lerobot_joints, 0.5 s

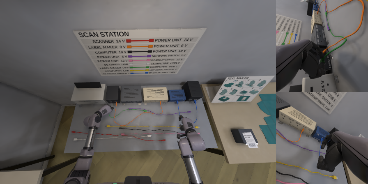R joints -38 13 125 -7 -46 26, 292 -334 167, 9 -2 -100, 98 -19 10, 13, tips 16 27 108, 23 66 110, 5 44 74, -11 40 66, -27 38 59. L joints -12 13 97 49 -42 -98, 440 279 77, 58 18 -80, -36 93 -5, 4, tips 14 -33 108, 22 -59 110, 5 -45 63, -12 -43 55, -28 -40 51. Torso joints 604. Base. Head 0 66. Camera 219 0 934, 41 0 -91, 0 -100 0
{"right_j1.pos": -38.3, "right_j2.pos": 12.9, "right_j3.pos": 124.7, "right_j4.pos": -7.3, "right_j5.pos": -46.1, "right_j6.pos": 26.1, "right_grip.pos": 13, "right_thumb_x.pos": 15.5, "right_thumb_y.pos": 27.0, "right_thumb_z.pos": 108.4, "right_index_x.pos": 22.6, "right_index_y.pos": 66.0, "right_index_z.pos": 109.7, "right_middle_x.pos": 5.0, "right_middle_y.pos": 43.5, "right_middle_z.pos": 74.1, "right_ring_x.pos": -11.3, "right_ring_y.pos": 39.9, "right_ring_z.pos": 66.1, "right_little_x.pos": -27.0, "right_little_y.pos": 37.6, "right_little_z.pos": 59.3, "left_j1.pos": -12.3, "left_j2.pos": 12.5, "left_j3.pos": 97.0, "left_j4.pos": 49.0, "left_j5.pos": -41.8, "left_j6.pos": -97.5, "left_grip.pos": 4, "left_thumb_x.pos": 14.3, "left_thumb_y.pos": -32.7, "left_thumb_z.pos": 108.2, "left_index_x.pos": 21.9, "left_index_y.pos": -58.5, "left_index_z.pos": 109.8, "left_middle_x.pos": 5.0, "left_middle_y.pos": -44.6, "left_middle_z.pos": 62.9, "left_ring_x.pos": -11.8, "left_ring_y.pos": -42.8, "left_ring_z.pos": 55.4, "left_little_x.pos": -27.7, "left_little_y.pos": -40.0, "left_little_z.pos": 51.0, "t1.pos": 604.3, "forward.pos": 0.0, "left.pos": 0.0, "turn_left.pos": 0.0, "pan.pos": -0.1, "tilt.pos": 66.0}

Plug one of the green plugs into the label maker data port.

{"right_j1.pos": -38.3, "right_j2.pos": 12.9, "right_j3.pos": 124.7, "right_j4.pos": -7.3, "right_j5.pos": -46.1, "right_j6.pos": 26.2, "right_grip.pos": 14, "right_thumb_x.pos": 15.6, "right_thumb_y.pos": 26.8, "right_thumb_z.pos": 108.4, "right_index_x.pos": 23.2, "right_index_y.pos": 66.0, "right_index_z.pos": 109.6, "right_middle_x.pos": 5.0, "right_middle_y.pos": 43.7, "right_middle_z.pos": 73.8, "right_ring_x.pos": -11.5, "right_ring_y.pos": 39.9, "right_ring_z.pos": 66.2, "right_little_x.pos": -27.3, "right_little_y.pos": 37.5, "right_little_z.pos": 59.4, "left_j1.pos": -9.5, "left_j2.pos": 17.2, "left_j3.pos": 91.4, "left_j4.pos": 71.1, "left_j5.pos": -42.9, "left_j6.pos": -117.5, "left_grip.pos": 0, "left_thumb_x.pos": 19.3, "left_thumb_y.pos": -54.7, "left_thumb_z.pos": 95.2, "left_index_x.pos": 19.9, "left_index_y.pos": -37.5, "left_index_z.pos": 93.8, "left_middle_x.pos": 5.0, "left_middle_y.pos": -44.6, "left_middle_z.pos": 62.8, "left_ring_x.pos": -11.6, "left_ring_y.pos": -42.3, "left_ring_z.pos": 55.5, "left_little_x.pos": -27.4, "left_little_y.pos": -39.7, "left_little_z.pos": 50.9, "t1.pos": 604.4, "forward.pos": 0.0, "left.pos": 0.0, "turn_left.pos": 0.0, "pan.pos": -0.1, "tilt.pos": 66.0}
